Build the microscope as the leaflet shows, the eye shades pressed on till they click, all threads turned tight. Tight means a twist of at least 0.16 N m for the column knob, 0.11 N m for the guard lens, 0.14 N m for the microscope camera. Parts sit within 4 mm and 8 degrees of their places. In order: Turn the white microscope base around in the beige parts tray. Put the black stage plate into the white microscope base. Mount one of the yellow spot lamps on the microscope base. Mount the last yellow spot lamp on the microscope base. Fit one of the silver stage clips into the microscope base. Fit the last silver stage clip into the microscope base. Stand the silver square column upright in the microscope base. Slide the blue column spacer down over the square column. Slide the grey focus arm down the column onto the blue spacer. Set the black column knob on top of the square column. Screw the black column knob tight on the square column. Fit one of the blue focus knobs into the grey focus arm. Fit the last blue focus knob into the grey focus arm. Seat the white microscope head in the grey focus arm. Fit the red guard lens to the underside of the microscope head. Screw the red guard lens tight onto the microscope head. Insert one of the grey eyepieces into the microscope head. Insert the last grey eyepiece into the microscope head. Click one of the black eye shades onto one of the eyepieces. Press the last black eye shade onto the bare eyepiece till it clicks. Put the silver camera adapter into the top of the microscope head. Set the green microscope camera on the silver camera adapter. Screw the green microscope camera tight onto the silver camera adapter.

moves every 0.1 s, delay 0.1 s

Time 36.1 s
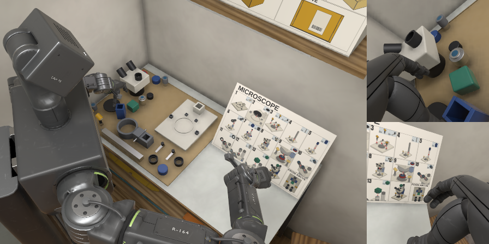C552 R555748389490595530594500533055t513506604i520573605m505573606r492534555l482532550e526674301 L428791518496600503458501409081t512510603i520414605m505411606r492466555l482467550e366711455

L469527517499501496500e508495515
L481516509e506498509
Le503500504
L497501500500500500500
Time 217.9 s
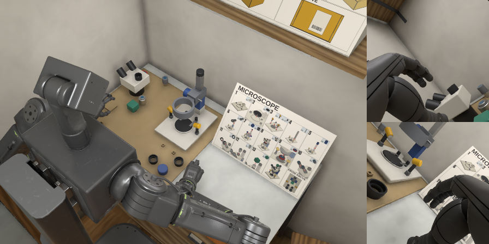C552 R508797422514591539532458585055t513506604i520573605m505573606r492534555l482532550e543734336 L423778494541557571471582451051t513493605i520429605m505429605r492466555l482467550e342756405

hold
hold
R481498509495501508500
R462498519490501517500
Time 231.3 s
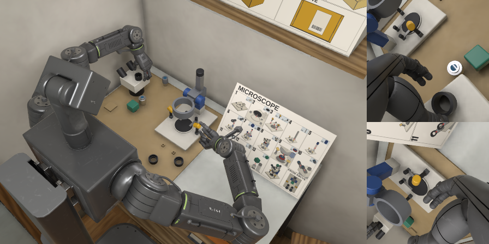C552 R518769456437493577510598518052t513507604i520571605m505572605r492533555l482533550e543738344 L451779543476594522429467562055t513495605i520426605m505426605r492466555l482467550e400718494

hold
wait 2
L500499497
hold
hold
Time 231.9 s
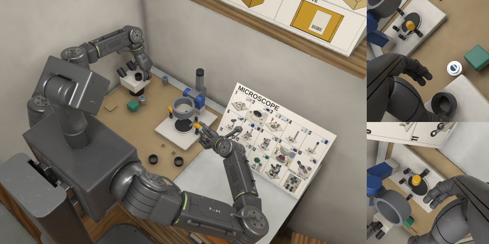C552 R518769456437493577510598518052t513507604i520571605m505572605r492533555l482533550e543738344 L451779543475594522429467562055t513495605i520426605m505426605r492466555l482467550e400718494

hold
L496510501500501501500
L494520503e512505497
L493524504e514506496
L494520503
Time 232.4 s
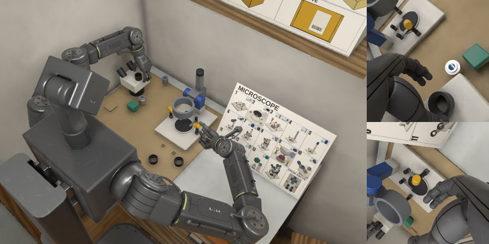C552 R518769456437493577510598518052t513507604i520571605m505572605r492533555l482533550e543738344 L451782543475594522429467562055t513495605i520426605m505426605r492466555l482467550e401719494

L496511501
L497505499
hold
Lt500497500i500502500m500503500
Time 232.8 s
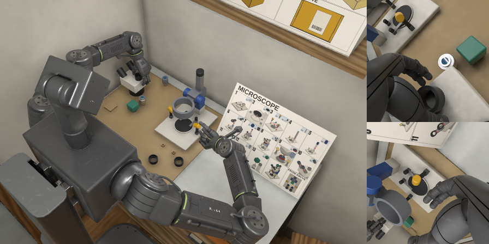C552 R518769457437493577510598518052t513507604i520571605m505572605r492533555l482533550e543738344 L449788545475594522429467562055t513495605i520426605m505426605r492466555l482467550e404721493

Lt500495500i500504500m500505500
Li500504500
Lt500495500i500505500m500505500
Lt500496500i500505500m500505500
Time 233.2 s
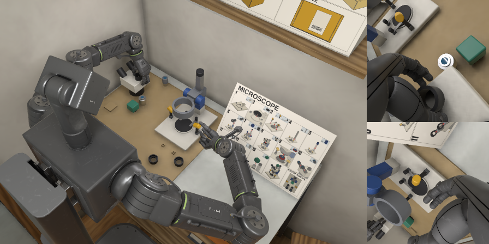C552 R518769456437493577510598518052t513507604i520571605m505572605r492533555l482533550e543738344 L449788545475594522429467562048t513491605i520429605m505430605r492466555l482467550e404721493

Lt500496500i500505500m500505500
Lt500496500i500505500m500505500
Lt500501500i500505500m501500500
Lt500489498i499505499m500506498l500500499
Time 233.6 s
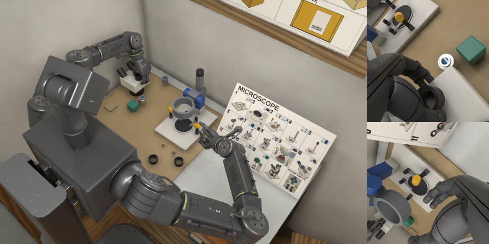C552 R518769456437493577510598518052t513507604i520571605m505572605r492533555l482533550e543738344 L449788544475594522429467562040t513487605i520434606m505435606r492466555l482467550e404721493

Lt501477495i499511498m500511496r500500498l500500498
Lt502467489i498516496m499516494
Lt502469490r500500497l501500498
Lt501476494i499513498m500513497l501500498
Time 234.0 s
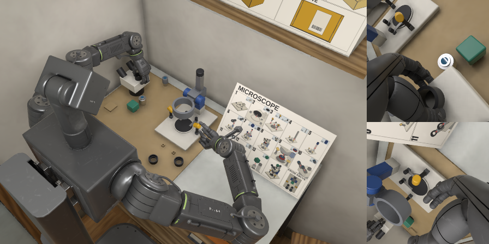C552 R518769457437493577510598518052t513507604i520571605m505572605r492533555l482533550e543738344 L449788545475594522429467562036t513485604i520436605m505436605r492466554l482467549e404721493

Lt501479495i499512498r500500498
L500497498r500500498l500500498
L500492498t502475493i499513497m499514496r500500498l500500498
L500485498t502471491i498515497m499515495r500500498e498489503
